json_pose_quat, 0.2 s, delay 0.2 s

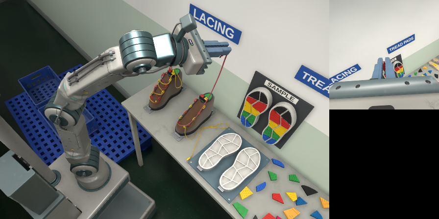R 373 -378 660, 82 -51 -25, -56 -80 -22, 6. Camera -97 -545 1034, 49 36 -79, 59 -80 0
{"arm": {"position": [0.373, -0.378, 0.660], "rotation": [0.102, 0.729, -0.302, 0.606], "gripper": 0.006}}

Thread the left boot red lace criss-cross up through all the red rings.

{"arm": {"position": [0.420, -0.425, 0.591], "rotation": [0.068, 0.682, -0.376, 0.623], "gripper": 0.000}}
